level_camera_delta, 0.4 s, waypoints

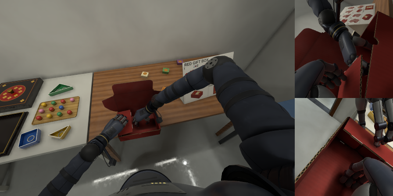R -32 687 330, 6 100 -2, -98 5 -19, 40, tips 15 19 124, 21 74 125, 4 75 125, -13 75 122, -27 77 109. L -152 616 294, 0 75 66, -70 47 -54, 59, tips 15 -10 124, 22 -85 126, 4 -82 125, -12 -83 122, -28 -84 109. Base. Head -9 52. Camera 1486, 0 78 62, 100 0 0

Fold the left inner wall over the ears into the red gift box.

R502510499498500498509t500500500i500501500m500518504l500500500 L503510512482522518488t501489500i499504499m500503500r500505500l500504500 B500500500 E501500
